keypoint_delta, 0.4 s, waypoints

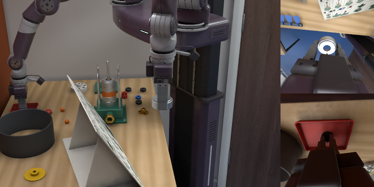R -501 824 1550, -1 100 0, -21 0 98, 17. L 59 537 1063, 0 100 0, 3 0 100, 59. Base. Camera 855, 0 44 90, 100 1 0

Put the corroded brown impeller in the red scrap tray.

R500500500503500487497500514 L500499500499500490500500510 B500500500
